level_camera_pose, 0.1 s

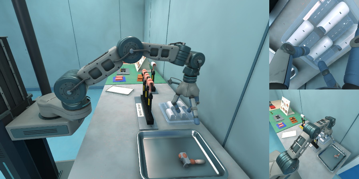R 259 363 568, 0 100 0, 100 0 8, 36, tips 0 -28 158, 124 0 138, 0 27 158, -124 0 138. Base. Camera 435, 0 40 92, 100 0 0
R565591392500600500600500508036t500500500i500500500m500500500r500500500 B500500500

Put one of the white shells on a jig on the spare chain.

R564591402500600500600500508037m500501500r501500500
